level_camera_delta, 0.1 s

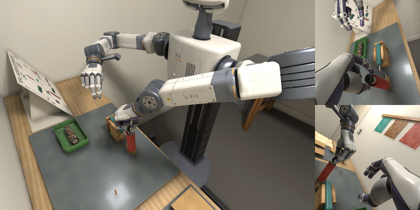R -224 418 585, 10 82 -56, 14 -57 -81, 46, tips 15 16 125, 24 77 126, 7 77 126, -10 40 66, -22 39 59. L -84 479 465, 0 100 0, 90 0 -43, 6, tips 1 -33 125, 29 -63 125, 6 -44 70, -10 -40 63, -21 -40 57. Base. Camera 647, 2 62 79, 100 -4 0

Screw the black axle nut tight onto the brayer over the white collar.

R500500500500500500501t500500500i500500500r500500500l500500499 L500500500500500500509t515506500i487495500m500500500r500500499l500500500 B500500500
